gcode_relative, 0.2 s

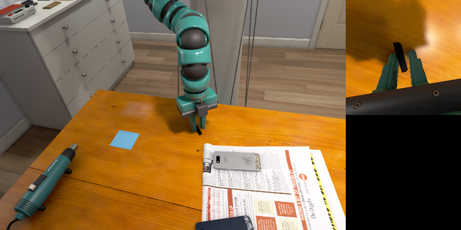R 617 75 762, -1 1 -100, -60 80 1, 19. Camera 1166 226 1316, -69 -29 -66, -31 95 -10

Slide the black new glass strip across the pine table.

G91 G1 X-9.5 Y9.4 Z0.1 A0.1 B0.0 C5.7 S18.7
